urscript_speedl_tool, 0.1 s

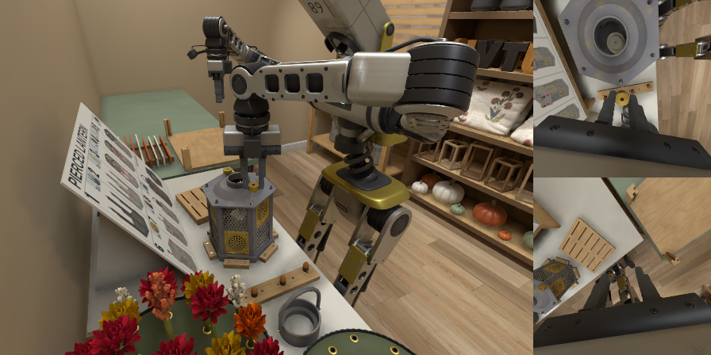R -157 232 987, 0 100 0, -1 0 100, 45. L -28 307 537, 0 100 -1, 100 0 4, 22. Base. Camera 546, 0 48 88, 100 0 0

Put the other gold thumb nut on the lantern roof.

speedl(in_tool([0.000, 0.000, 0.000, 0.00, 0.00, 0.00]), a=5) # right
rq_move(150) # right
speedl(in_tool([0.026, -0.003, 0.075, 0.01, 0.03, -0.58]), a=5) # left
rq_move(223) # left
set_base([0.000, 0.000, 0.00])
